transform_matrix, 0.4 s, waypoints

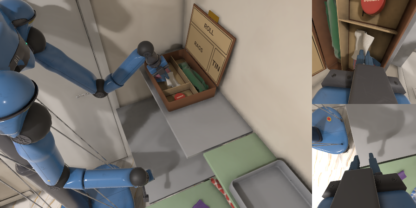R 355 -236 122, 17 27 -95, 98 0 18, 31. L 616 115 436, 42 2 -91, -91 1 -42, 6. Base. Camera 303 -669 1196, 20 63 -75, 93 -36 -5
right matrix: -0.049 0.984 0.170 0.355 0.962 0.000 0.273 -0.236 0.268 0.177 -0.947 0.122; gripper: 0.031
left matrix: -0.004 -0.906 0.423 0.616 -1.000 0.014 0.019 0.115 -0.023 -0.423 -0.906 0.436; gripper: 0.006
base: 0.000 0.000 0.000

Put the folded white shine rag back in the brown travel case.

left matrix: -0.001 -0.924 0.382 0.610 -1.000 0.001 0.000 0.115 0.000 -0.382 -0.924 0.422; gripper: 0.005
